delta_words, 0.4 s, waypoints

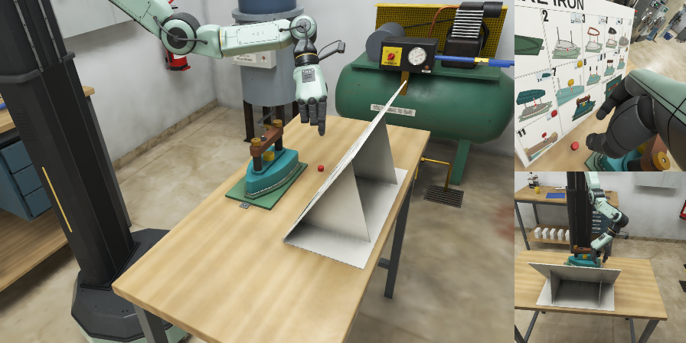R 145 466 948, 14 99 -2, -13 0 -99, 16, tips 20 32 149, 20 80 150, 8 53 90, -13 49 80. Base. Camera 1433, -4 54 84, 100 7 0

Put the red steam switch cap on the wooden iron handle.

R down 60 open 1t500500500i500501500m500499500r500500500 B500500500
